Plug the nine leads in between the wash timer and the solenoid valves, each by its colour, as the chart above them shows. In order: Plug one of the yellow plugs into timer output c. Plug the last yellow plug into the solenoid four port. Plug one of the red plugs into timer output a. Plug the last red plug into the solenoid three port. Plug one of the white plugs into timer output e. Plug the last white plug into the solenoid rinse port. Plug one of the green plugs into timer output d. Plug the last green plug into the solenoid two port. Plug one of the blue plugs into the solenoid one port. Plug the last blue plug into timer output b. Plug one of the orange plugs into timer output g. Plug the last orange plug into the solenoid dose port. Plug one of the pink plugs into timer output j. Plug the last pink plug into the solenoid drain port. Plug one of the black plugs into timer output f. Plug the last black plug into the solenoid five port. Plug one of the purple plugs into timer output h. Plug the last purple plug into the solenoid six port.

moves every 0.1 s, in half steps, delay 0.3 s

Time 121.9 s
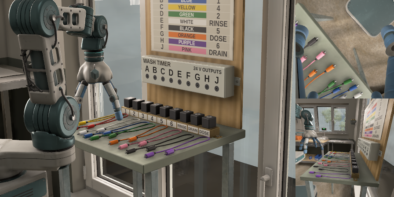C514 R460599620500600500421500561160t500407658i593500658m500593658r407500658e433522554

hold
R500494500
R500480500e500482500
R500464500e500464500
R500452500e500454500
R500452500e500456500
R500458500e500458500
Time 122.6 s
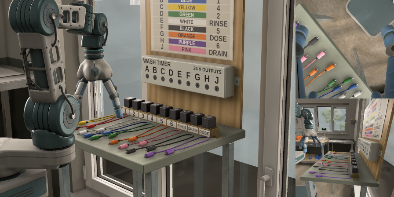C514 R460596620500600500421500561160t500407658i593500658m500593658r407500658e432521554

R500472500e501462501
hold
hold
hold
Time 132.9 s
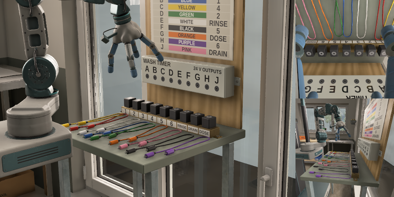C514 R488573690523595521502478598160t500407658i593500658m500593658r407500658e404508662

hold
R494500500500510506500t500503500i497500500m500497500r503500500
R486500501499522510500t500512500i488500500m500488500r512500500
R472502502498542517500t500512500
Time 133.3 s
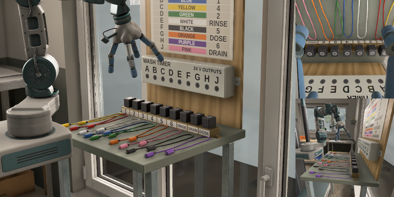C514 R488573690523595521502478598160t500407658i593500658m500593658r407500658e404508662

R462502501498558523500t500511499i489500499m500489499r511500499
R452504500497572527500t500511499i490500499m500490499r510500499
R446506500493580529500t500512500i489500500m500489500r511500500
R441508500489584528500t500513500i488500500m500488500r512500500
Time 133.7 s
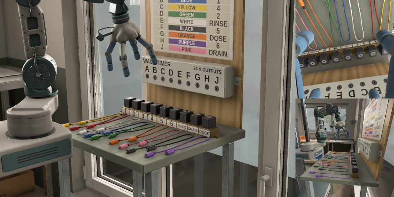C514 R483573690516598514532481593142t500420658i581500658m500581658r419500658e403508662

R439508499487584526500t500513500i488500500m500488500r512500500
R436514499484584524500t500512500i488500500m500488500r512500500
R436522499480584519500t500512500i488500500m500488500r512500500
R431536502475584515500t500512500i488500500m500488500r512500500
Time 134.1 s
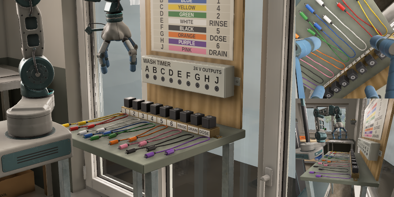C514 R472575690504600504576495564116t500434657i569500658m500569658r431500658e402508662

R428548502474584514500t500512500i488500500m500488500r512500500
R425558503471584511500t500512500i488500500m500488500r512500500
R424564504468582509500t500512500i488500500m500488500r512500500
R425570508463582505500t500512500i488500500m500488500r512500500
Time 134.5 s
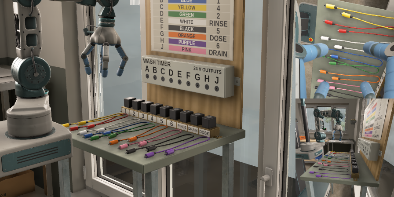C514 R457581689489599491599512507086t500450657i555500658m500555658r445500658e401508663

R427572510462580503500t500512500i488500500m500488500r512500500
R430576509460580499500t500512500i488500500m500488500r512500500
R433576512457578497500t500505500i488500500m500488500r512500500
R437574513454576494500t500505500i488500500m500488500r512500500
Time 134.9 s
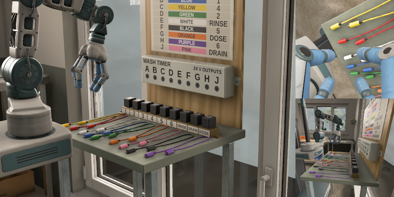C514 R441594690474594478584511447056t500465657i540500658m500540658r460500658e401508666

R444568514453574493500t500505499i494500498m500494498r506500498
R453558514453568490500t500518493i478500489m500478489r522500489
R464548513456560490500t500505497i490500496m500490496r510500496
R477534511467544492500t500510494i480500490m500480490r520500490
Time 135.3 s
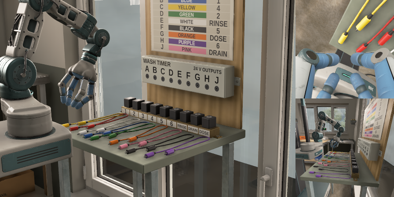C514 R426610692461585466544485411032t500475658i526500658m500526658r474500658e406512674

R486520506480528495500t500496502i505500503m500505503r495500503
R493508502491514498500t500504499i496500498m500496498r504500498
Rt500491505i512500506m500511506r488500506
R501500499500500500500
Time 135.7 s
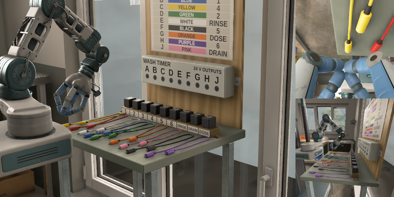C514 R419619695451577459506456411007t500486652i511500651m500512651r489500651e415520684

hold
Ri504500502r496500502
R503502500497498503500
R505510497495496506500e511522515
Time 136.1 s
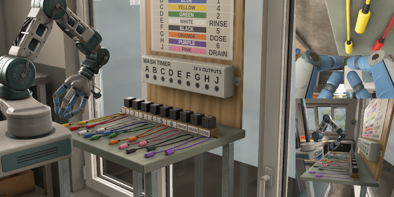C514 R419620695451577459504455411023t500478657i521500656m500520656r479500656e415520684

R510520498491494510500e526532528
R513528501487494515500
R514530505487494515500
R509530505489498512500
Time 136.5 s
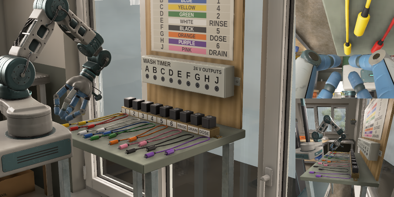C514 R419621694449573454508451413026t500477657i523500657m500522657r477500657e418523687

R503524503495500506500
R501516501
R501512501
Rt500497501
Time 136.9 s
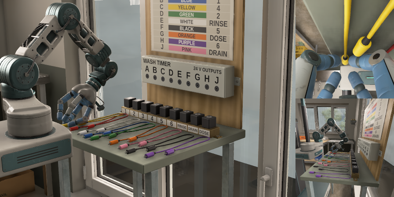C514 R421627695444564448514446417025t500478657i522500657m500522657r477500657e425530693

Rt500496502i504500502
Rt500495502
Ri505500503
Ri505500502m500496500r504500500
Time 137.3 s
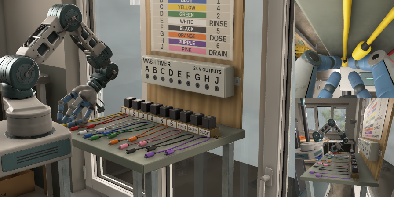C514 R421627695444564448515446417023t500480656i520500656m500522657r477500657e426531694

Rt500496502i504500502
Rm500496500r504500500
Rt500497501m500496500r504500500
Rt500501500i498500499m500496498r504500498
Rt500506498i490500496m500488494r511500494
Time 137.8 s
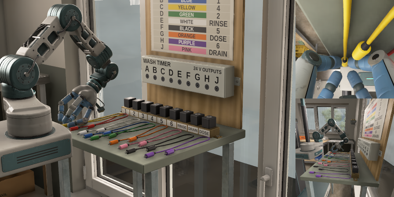C514 R421627695444564448515446417020t500480656i520500656m500519657r481500657e426531694

Rt500511495i482500491m500482489r518500489
Rt500511494i482500490m500484490r516500490
R500508500t500510495m500489493r512500493
Ri483500491
hold
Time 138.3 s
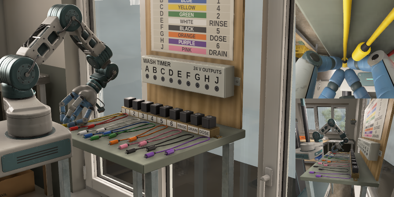C514 R421627695444564448515446417009t500482655i518500655m500510653r489500653e426531694

hold
R500504500
R500498500
R500488500503498500500
R501474499507494501500
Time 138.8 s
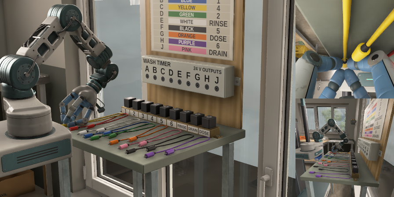C514 R422628695444564448515446417008t500482655i518500655m500509652r490500653e426531694

R507460498517486502500t500505498i489500495m500495498r505500498
R515452498527478503500t500502499i495500498m500501500r499500500
R524448500537470504500
R533448500545462503500
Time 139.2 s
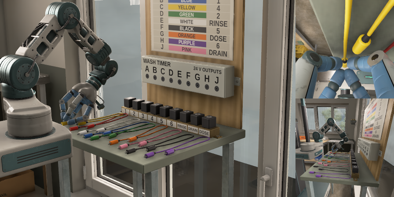C514 R422623695446567449519451415009t500482655i518500655m500509653r490500653e423527691

R544448502550454502500t500504498i493500497m500498499r503500499
R551450506550448499500t500506498i490500496m500495498r505500498
R559452510547444496500t500507497i488500494m500493497r507500497
R564454512545442495500t500508496i486500493m500492495r509500495
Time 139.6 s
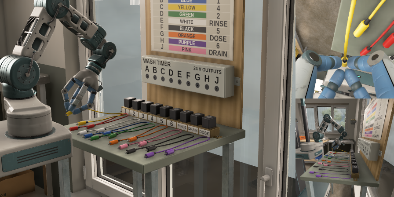C514 R428614695455579458539475411012t500480656i519500656m500511653r488500653e417519685

R569456513542440492500t500510495i484500491m500490494r510500494
R570458515541438491500t500511494i482500490m500488493r512500493
R569462516536438487500
R570466517533438484500t500510495
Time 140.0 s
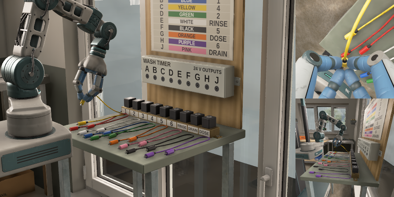C514 R441604698471592473571502430009t500481656i518500656m500510653r490500653e410511675

R572472519530436481500
R570476520530434479500
R570476520526436475500
R569476522523436472500
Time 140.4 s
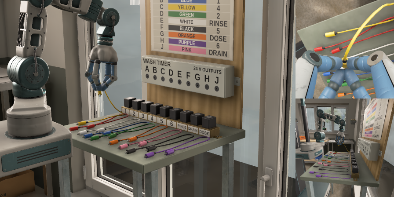C514 R456596702489599490595507470008t500482655i518500655m500509653r490500653e408509669

R568480523520436469500
R566484522517436467500e493500496
R562488521514438464500
R558492522511438461500
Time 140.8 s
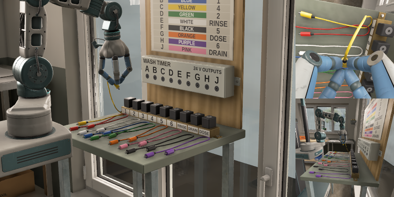C514 R472591707509599507598490517008t500482655i518500655m500509653r490500653e407508666

R558494522508440459500
R556498521505440456500
R549500520502442453500
R546502517500446452500
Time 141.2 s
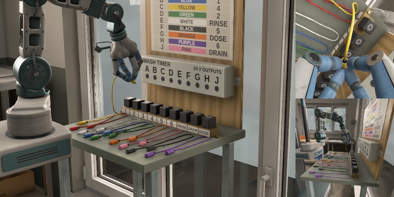C514 R485589712527593524575464555008t500482655i518500655m500509653r490500653e406508665

R539506516497448449500
R535512515496452448500
R531514517495460452500
R529514515495468461500
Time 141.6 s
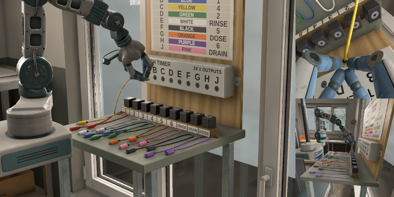C514 R496588717543581540531445577008t500482655i518500655m500509653r490500653e407508664

R525510514496480472500
R518508513496488483500
R512506511t500508496i486500492m500492495r508500495
R507504507t500503498i493500496m500499499r502500499
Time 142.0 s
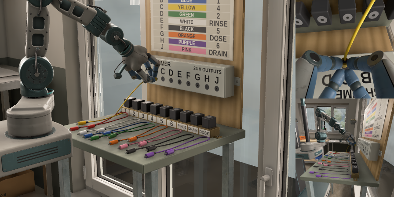C514 R503590720555567551491444583008t500482655i518500655m500509653r490500653e411508665

R504500504t500502499i495500497m500501500r499500500
Ri495500498
Rr501500500
hold
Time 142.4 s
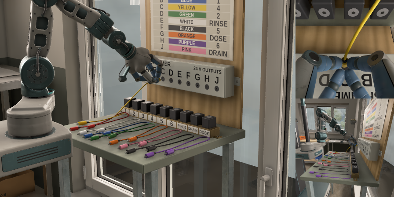C514 R506591723556565552486446583011t500481655i518500655m500511653r489500653e415508666

hold
R501502501t500504499i492500497m500497499r503500499
R503502505r503500498
R506500508t500505498i492500496r503500498
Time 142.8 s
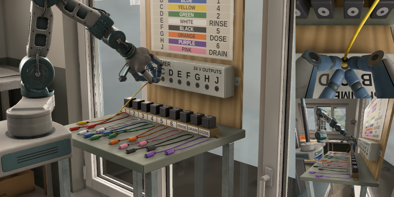C514 R506591723556565552486446583012t500480655i519500656m500511653r488500654e415508666

R506500508i492500496m500496499r504500498
R507500507
R506500505
R504500504
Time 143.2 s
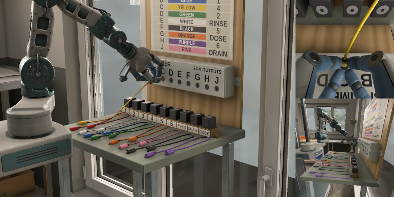C514 R507591724556565552486446583011t500480656i518500656m500511653r489500653e416509666

R503500503
R503500503
R504500504t500506498i490500496m500496498r505500498
Rt500508497i488500494m500493496r508500496
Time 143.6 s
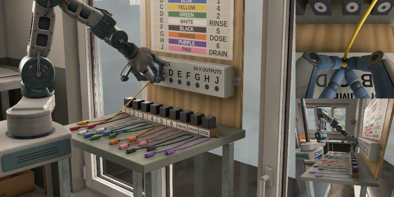C514 R508592725556565552486446583011t500481656i518500656m500510654r489500654e417509667

Rt500510495i485500492m500491494r510500494
R504500504501500499500t500511495i483500491m500488493r512500493
Rt500512494i481500490m500487492r514500492
R500500500500500500500t500514493i479500488m500485490r516500490
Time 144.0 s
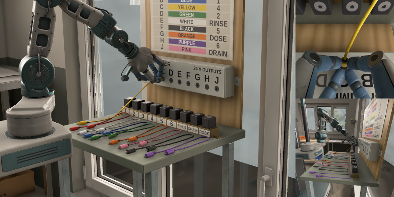C514 R508592725556565552486446583010t500481656i518500656m500510654r489500654e418509667

hold
hold
hold
hold
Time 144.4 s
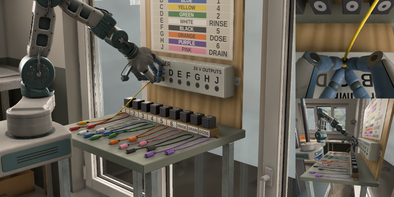C514 R508591725556565552486446583008t500482655i517500655m500509653r490500653e418509667

hold
R504500501501500499500t500512494i482500490m500488492r513500492
R507500504t500506497i490500495m500496497r505500497
R509500505t500505498i492500496m500497498r503500498
Rt500507497i489500495m500494497r506500497
Rt500509496i486500493m500491495r509500495
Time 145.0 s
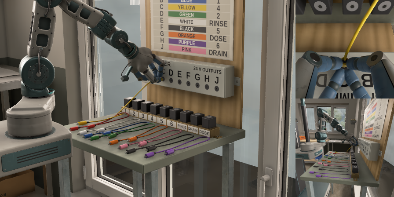C514 R508592725556564552486446583009t500482656i517500655m500510653r490500653e418509667

Rt500511495i483500491m500489493r512500493
Rt500512494i481500490m500487492r514500492
Rt500514493i479500488m500485490r516500490
Rr515500490
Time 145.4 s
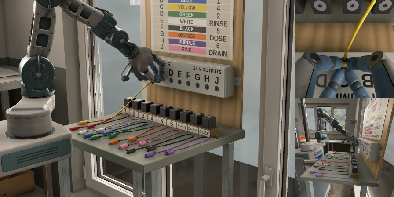C514 R508592725556565552486446583009t500482656i517500655m500510653r490500653e418509667

R507498507t500513493
R512498511
R515500513
R516500515
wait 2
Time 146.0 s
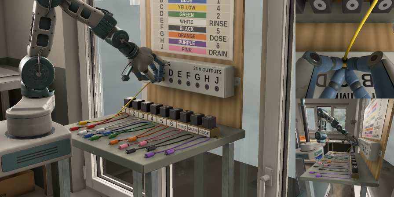C514 R508592726556565552486446583008t500482655i517500655m500509653r491500653e419509667

hold
R507500504
hold
hold
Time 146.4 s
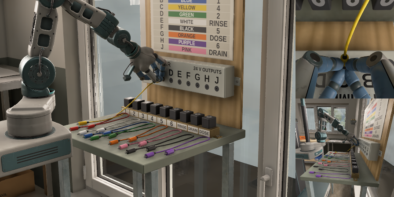C514 R510592727556565552486446583006t500484654i515500654m500509653r491500653e420509668

hold
hold
R504500501t500511495i483500490m500486491r514500491
R503500500t500505498i491500495m500495497r505500496
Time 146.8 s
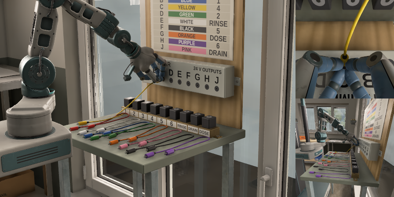C514 R510592727556565552486446583006t500484654i515500654m500509653r491500653e420509668

Rt500495502i504500501m500509503r491500502
R500502497500500500500t500490503i511500503m500517505r484500504
R489504488t500489503i512500503r485500504
R481508480t500491502i512500503m500515504r486500504
R482510478t500498501i507500502m500511503r491500503
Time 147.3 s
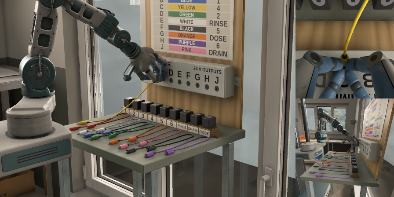C514 R510591727556564552486446583009t500483655i515500654m500511653r488500653e420509668

R486512482501498499500i501500501m500503501r497500501
R492508490m500499500r501500500
R498504496500500500500
hold
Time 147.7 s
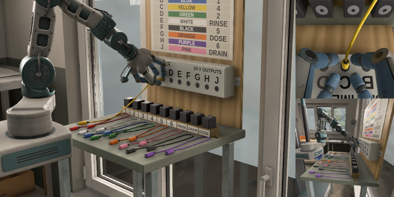C514 R507593724556564552486446583036t500472658i528500658m500527658r473500657e417509667

hold
hold
Rt500512500i488500500m500488500r512500500
Rt500509496i488500495m500488495r511500495
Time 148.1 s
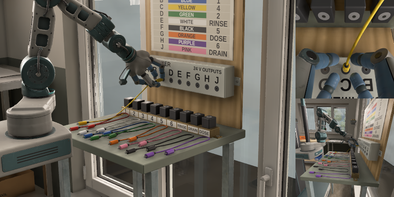C514 R506594722556564552485446583035t500473658i527500658m500527658r473500657e417509666

Rt500505499i495500499m500496499r504500500
Rt500504500i495500500m500496500r503500500
Rt500501502i499500502m500499502r500500502
Rt500503501i497500501m500498501r503500501
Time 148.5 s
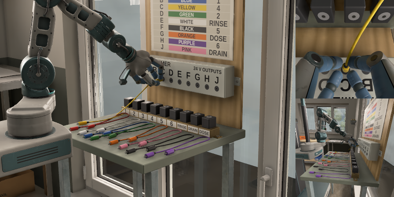C514 R506594722556564552485446583016t500482656i518500656m500517655r483500655e417509666

Rt500506497i491500495m500492496r509500496
Rt500512493i482500489m500483490r517500490
Rt500510495i485500492m500487493r513500493
Rr508500496
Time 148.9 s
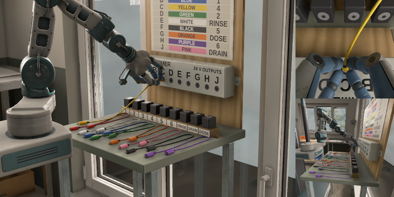C514 R506594722556564552485446583013t500484658i516500658m500516657r484500657e417509666

R501500501t500511495i483500491m500488494r511500494
R506500505t500512493i480500489m500485492r514500492
R510500509t500512494i482500490m500486493r513500493
R516500512i481500489m500486491r513500492
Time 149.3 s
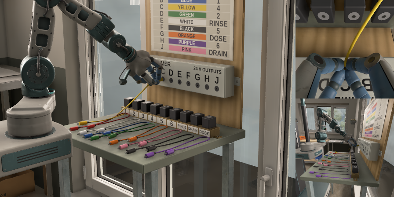C514 R506594722556564552485446583005t500486656i514500656m500511654r490500654e417509666

R519500515t500513493i479500488m500484491r515500491
R521498519t500514492i478500487m500483490r516500491
R521498519i479500488m500484491r515500492
Rt500513493m500485491r514500492
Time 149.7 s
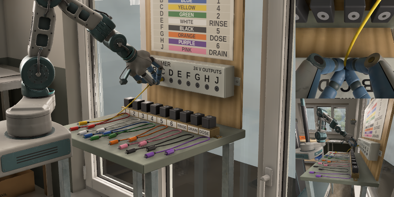C514 R506594723556565552485446583004t500486656i514500656m500510654r491500654e418509667

R510502507
R506502503
R503502500
R503502500
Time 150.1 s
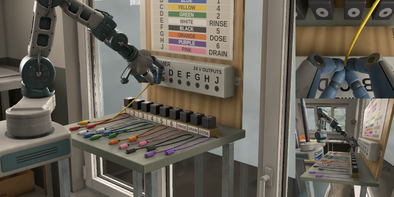C514 R507594724556565552485446583004t500487656i514500656m500510654r491500654e419509667

hold
Ri480500489m500486492r513500492
hold
R500500500
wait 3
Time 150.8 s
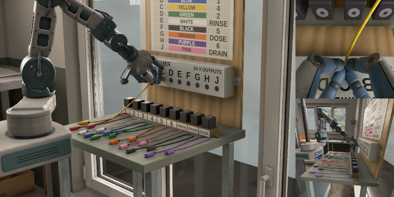C514 R507594724556564552485446583004t500487656i514500656m500510654r491500654e419509667

Rt500512494
R503502500t500508495i485500491m500490494r509500494
Rt500500499i497500497m500501500r498500500
Rt500492501i507500500m500511503r488500503
Rt500491501i509500501m500512503r487500503
Rt500491501i509500501
Rt500497501i505500501
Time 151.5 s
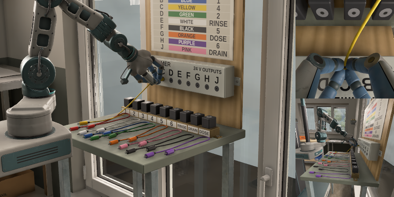C514 R507594724556564553485446582006t500486656i515500656m500511654r490500654e419509667

Ri501500500
Rt500501500i499500500
R497498497
R494494495
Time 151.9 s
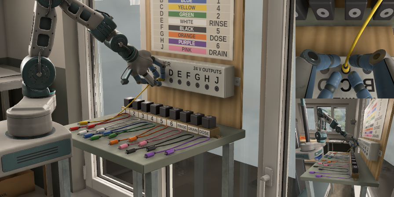C514 R507594724556564552485446583027t500477658i524500657m500522657r477500657e419509667

R488486489
R481478483500502503500
R472474475503508511500
R463472472508516524500
R457476473513532539500
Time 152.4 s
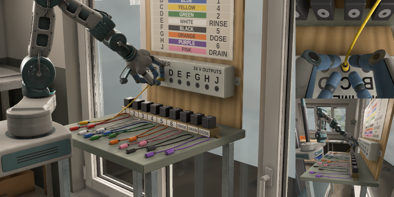C514 R506592722556564552485446583026t500477657i523500657m500523658r477500657e414508665

R455486476517546556500
R455496478518556564500
R456504480515562567500
R454510480512566565500
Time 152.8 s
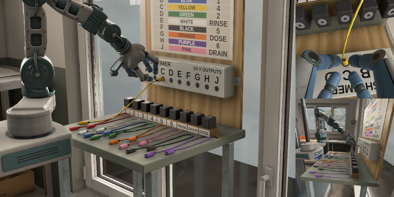C514 R499587717552570549504440580026t500477657i523500657m500523658r477500657e406507663

R451512480508570563500
R448514480503572559500
R448518480499574558500
R442522480496576555500
